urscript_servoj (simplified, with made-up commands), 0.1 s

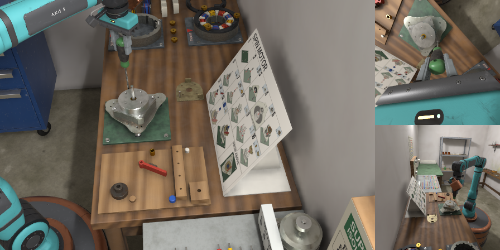R joints -21 -10 101 0 89 -10, 524 181 1042, 0 0 -100, -52 86 0, 31. Camera 233 -841 1801, 30 62 -73, 89 -46 -1
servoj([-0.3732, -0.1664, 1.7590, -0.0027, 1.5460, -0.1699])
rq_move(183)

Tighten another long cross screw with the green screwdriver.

servoj([-0.3720, -0.1706, 1.7648, -0.0029, 1.5379, 0.4222])
rq_move(205)
